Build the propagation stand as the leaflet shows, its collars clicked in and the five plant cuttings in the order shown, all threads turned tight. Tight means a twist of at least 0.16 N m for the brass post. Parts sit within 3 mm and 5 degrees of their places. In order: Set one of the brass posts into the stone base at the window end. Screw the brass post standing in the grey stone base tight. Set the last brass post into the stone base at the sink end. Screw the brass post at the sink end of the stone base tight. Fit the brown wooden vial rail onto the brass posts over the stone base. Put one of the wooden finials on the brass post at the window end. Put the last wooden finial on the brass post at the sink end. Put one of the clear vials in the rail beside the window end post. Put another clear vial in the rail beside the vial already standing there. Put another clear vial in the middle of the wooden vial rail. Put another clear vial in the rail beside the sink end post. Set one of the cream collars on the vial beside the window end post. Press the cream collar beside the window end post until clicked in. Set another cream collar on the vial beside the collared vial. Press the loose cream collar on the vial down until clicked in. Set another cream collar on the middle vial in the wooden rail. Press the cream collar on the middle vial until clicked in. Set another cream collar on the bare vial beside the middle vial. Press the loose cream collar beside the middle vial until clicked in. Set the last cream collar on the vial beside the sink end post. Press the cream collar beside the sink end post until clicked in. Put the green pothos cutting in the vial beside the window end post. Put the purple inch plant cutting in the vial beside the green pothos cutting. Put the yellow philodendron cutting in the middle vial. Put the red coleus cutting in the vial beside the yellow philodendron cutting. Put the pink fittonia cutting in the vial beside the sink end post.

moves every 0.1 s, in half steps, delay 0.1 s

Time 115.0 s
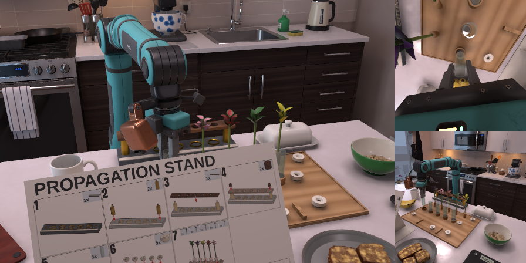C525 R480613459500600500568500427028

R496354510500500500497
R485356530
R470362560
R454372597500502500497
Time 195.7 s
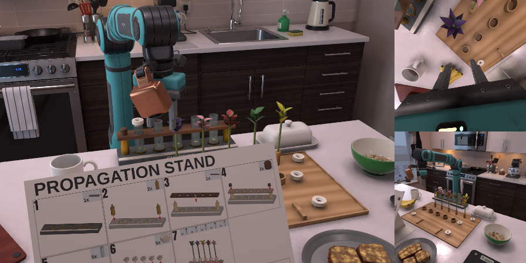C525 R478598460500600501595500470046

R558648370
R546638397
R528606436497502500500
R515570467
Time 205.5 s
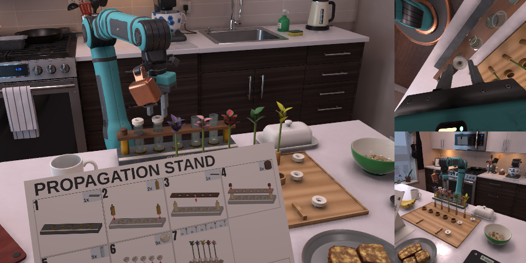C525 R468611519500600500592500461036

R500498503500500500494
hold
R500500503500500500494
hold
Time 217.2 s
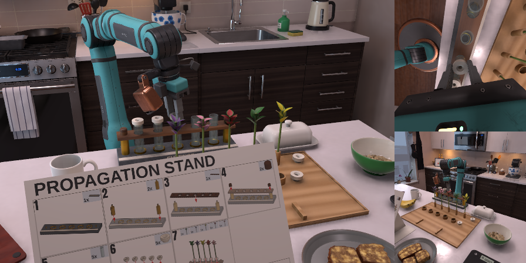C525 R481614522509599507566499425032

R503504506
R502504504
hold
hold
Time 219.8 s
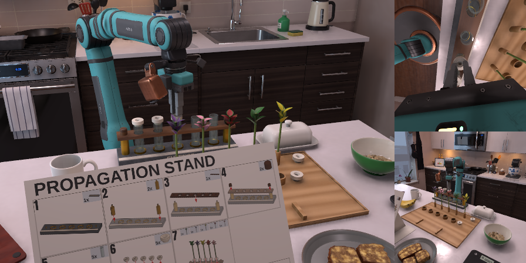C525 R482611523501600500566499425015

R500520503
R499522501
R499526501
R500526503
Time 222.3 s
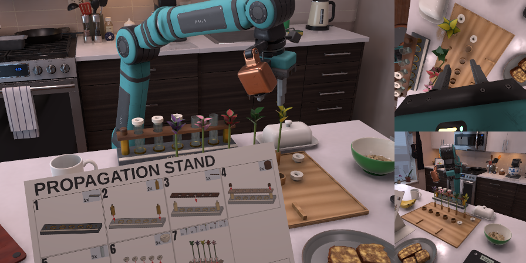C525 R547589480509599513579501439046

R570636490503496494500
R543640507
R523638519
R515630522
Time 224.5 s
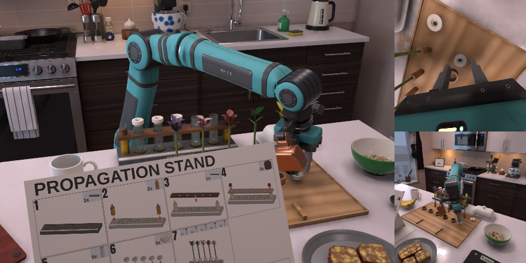C525 R564634479512598516581500441046

R503536508
R500524506
hold
R497502503499500499494
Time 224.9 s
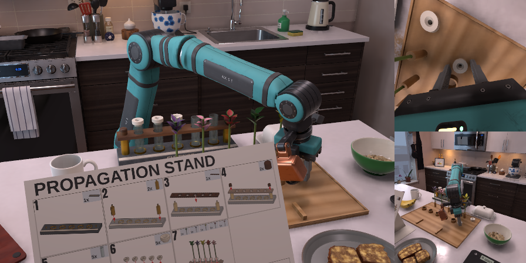C525 R565640481511598517581500441046

R499498501
hold
R499496501500500500494
hold
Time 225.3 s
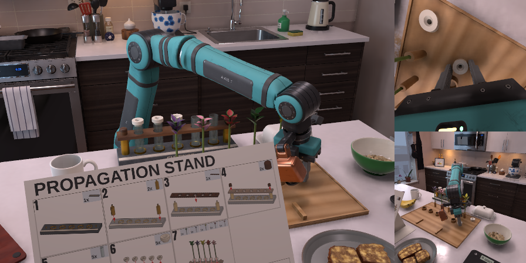C525 R565641481512598516581500441040

R499498501500500500494
hold
R499498501500500500494
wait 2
R496486502
R493470499
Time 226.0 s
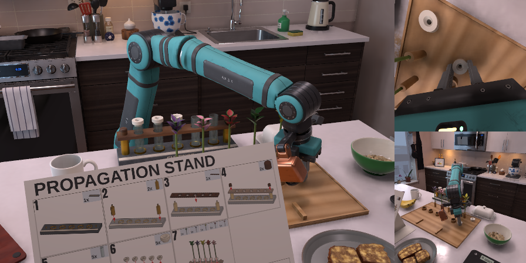C525 R565641481512598516581500441033

R484422496500502500500
R473370496500504500500
R453304505500506500500
R433258519500510500500
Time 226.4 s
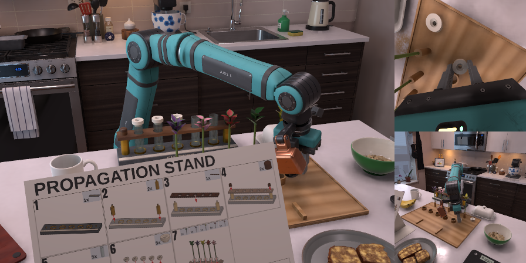C525 R563632480512598516580500440033

R410234536500512500500
R392236552500514500500
R376284572500514500500
R364346588500514500500
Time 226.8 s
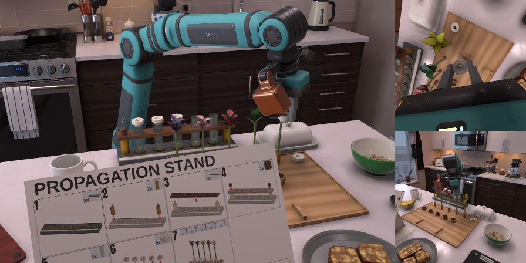C525 R552593484513598515577500436033

R358428602501516501500
R358492608501516501500
R363542609501516501500
R365568607500514500500
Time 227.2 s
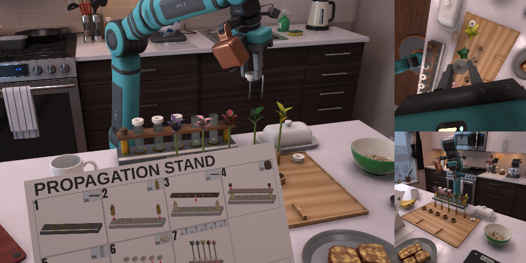C525 R530575499514598514571500429033

R368584606499514501500
R370596605499514501500
R382608595499514501500
R400612579
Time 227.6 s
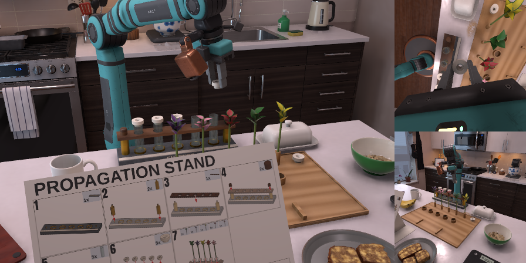C525 R510588516515598513565500424033

R432594554500506500500
R461566532
R483534515
R494514506499502501500
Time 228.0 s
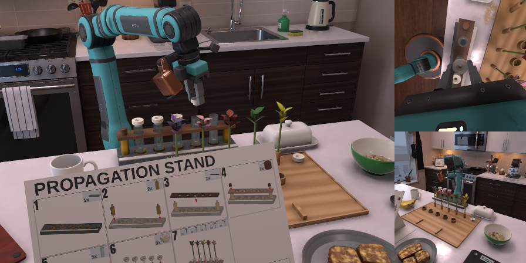C525 R497604526516598512561500421033

hold
hold
R497498503500500500500
hold
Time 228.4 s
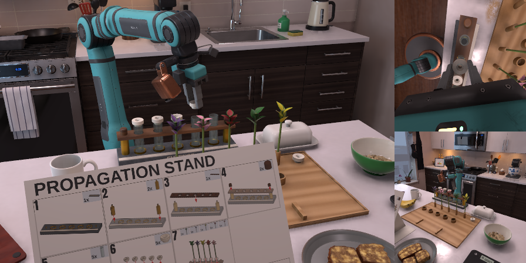C525 R496606527516598512561500420033

R499502501497500503500
R499508501493500510500
R499516501486500517500
R499524501481500526500
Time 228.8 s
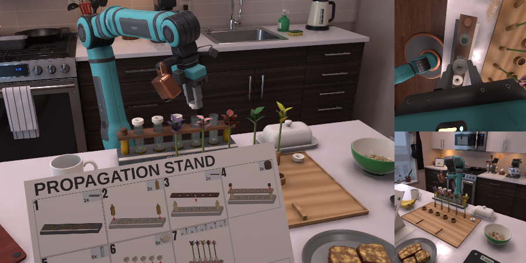C525 R496606526514598511561500420033

R500526503478500529500
R500526503479500525500
R500524503485498519500
R499520501
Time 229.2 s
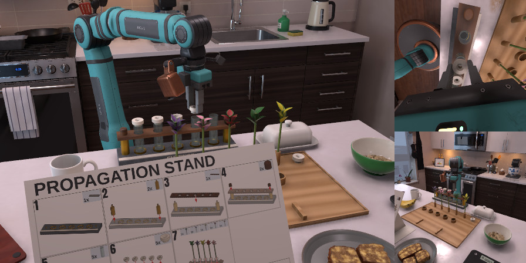C525 R496611527500600500561500420033

R500516503
R502510504499500501500
R504504507501500499500
R504500507503500494500
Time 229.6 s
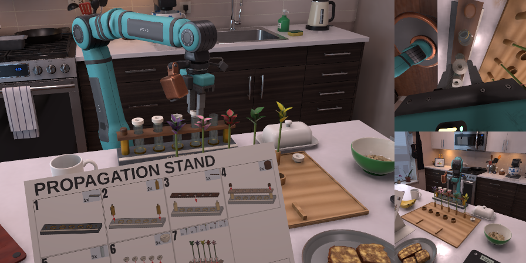C525 R496614527495600497561500421033

R503498506508500488500
R500498503515500478500
R499498501521502473500
R497500500523502470500
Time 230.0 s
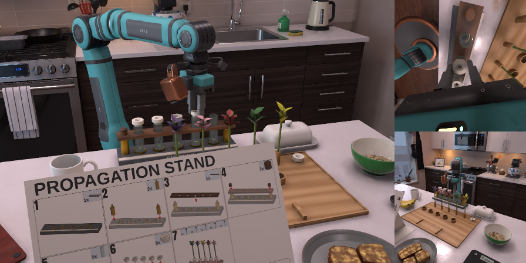C525 R497614527500600500561500421033

R496502499519500474500
R494504497512500484500
R496504499
hold
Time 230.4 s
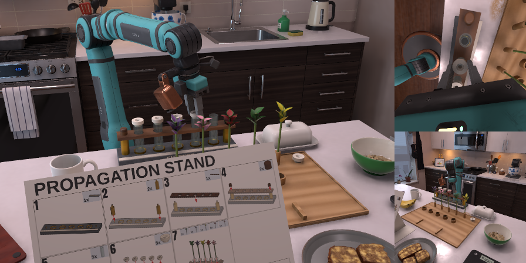C525 R496615527515598511561500421033

hold
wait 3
R499500501
hold
hold
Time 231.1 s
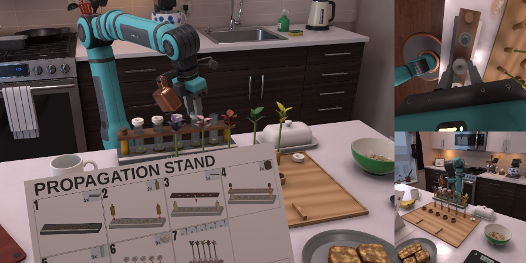C525 R496615527516598512561500421033

hold
R500498503500500500510
R500498503500500500509
hold
hold
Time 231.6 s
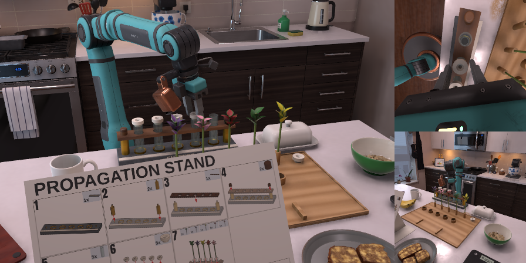C525 R496615527516598512561500421043

R499496501
R499482501
R499468501
R499462501
R499466501499500501500
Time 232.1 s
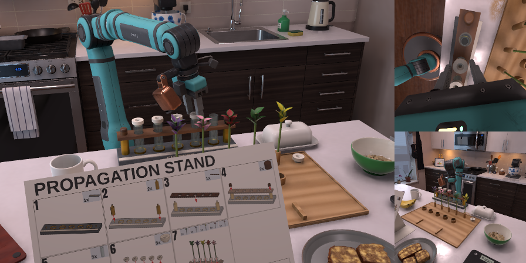C525 R496613527516598512561500421042

R499480501493500507500
R499494501486500517500
R499504501481500523500
R499506501481500526494
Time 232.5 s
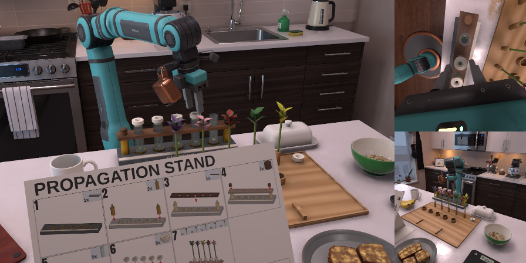C525 R496610527512599510561500420042

R499504501485500519500
R499500501492500512494
R500498503496500504494
R500498503499500501494
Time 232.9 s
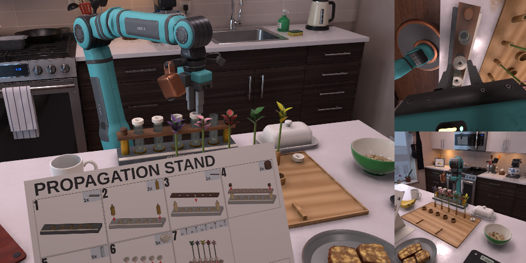C525 R496611526501600501561500420032

R500498503500500500494
R499498501500500500494
R499498501500500500494
R499498501500500500495
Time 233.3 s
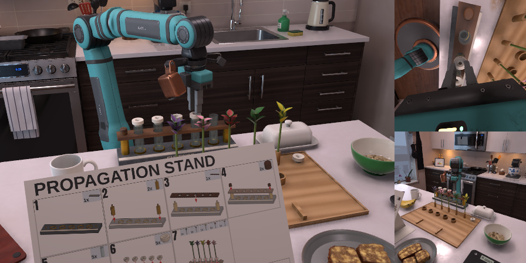C525 R496611527500600500560500420020

hold
R500500503
R500506503
R500512503
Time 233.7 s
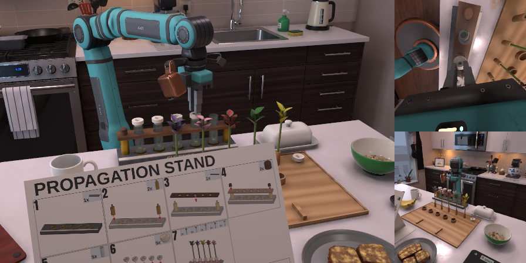C525 R496611527500600500560500420015

R499518501
R499520501
R499520501
R499522501
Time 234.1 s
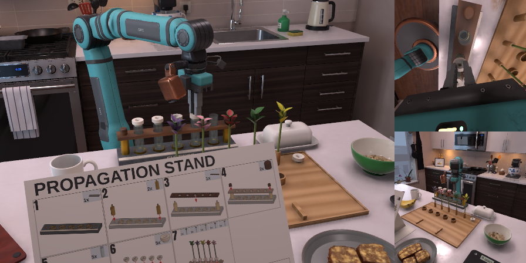C525 R496613527500600500560500420015

R499526501
R499526501
hold
hold
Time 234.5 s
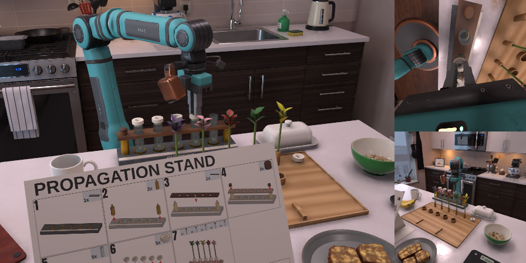C525 R496613527501600500560500420015

R501514501
R501500501
R507486501500496503500
R518472501497492503531
R551470499494480506500
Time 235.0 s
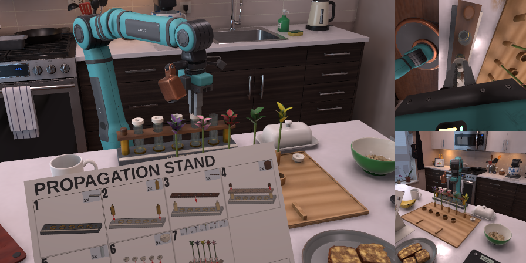C525 R496613526500600500561500421015

R588476495490468510500
R630488491486454514500
R658492488482444516500
R675494487478438515500
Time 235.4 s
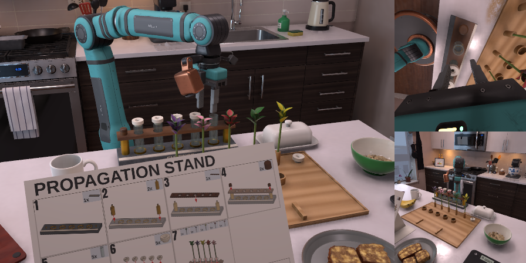C525 R507609525495600495572500430046

R684492487476436513500
R686492487475434512500
R688492486475434509500
R684492484473436505500
